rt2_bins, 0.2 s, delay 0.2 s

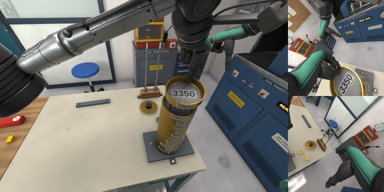R 514 -367 1108, -1 0 -100, 87 48 -1, 96, tips 15 -12 123, 24 105 124, 6 106 125, -10 40 66, -21 39 60. L 394 -210 1129, 0 -2 -100, -70 71 -1, 0, tips 15 -39 124, 23 -52 125, 6 -52 125, -10 -43 56, -22 -42 51. Base. Camera 132 -16 1322, 72 -15 -67, -18 -98 2

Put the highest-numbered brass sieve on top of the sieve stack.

0 128 128 128 128 128 128 0 128 128 128 128 128 128 128 128 128 128 128 128 128 128 128 129 129 120 128 128 128 255 128 128 128 128 128 128 128 128 128 128 128 128 128 128 128 128 128 128
